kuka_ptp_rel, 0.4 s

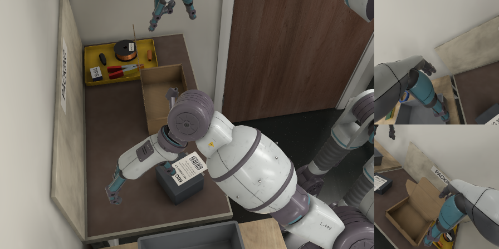R joints 8 133 -32 127 60 -11 63, 474 -518 1158, 3 -3 -100, 100 2 3, 85, tips 21 -14 152, 22 129 153, 9 55 93. L joints 60 11 -45 94 18 -98 45, 755 -52 1100, 0 0 -100, -100 0 0, 119, tips 22 14 152, 30 -130 154, 6 -130 154. Torso joints 565. Base. Camera 835 374 1888, -25 -55 -80, -91 42 0

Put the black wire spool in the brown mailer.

R: PTP_REL {A1 0.58, A2 -5.26, A3 3.70, A4 -3.03, A5 0.63, A6 -4.16, A7 -5.65}
R: GRIP(85.3)
